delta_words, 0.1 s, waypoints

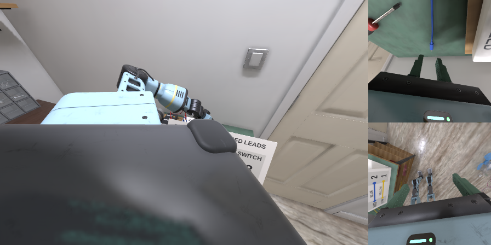R 371 248 -159, 0 100 0, 31 0 -95, 110. L 162 532 590, 53 79 31, -58 8 81, 32. Base. Head 72 42. Camera 609, 0 67 74, 100 0 0

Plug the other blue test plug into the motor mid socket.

R up 1 tipaway 0 L right 6 down 7 away 2 tipaway 2 cw 3 B500500500 E498500
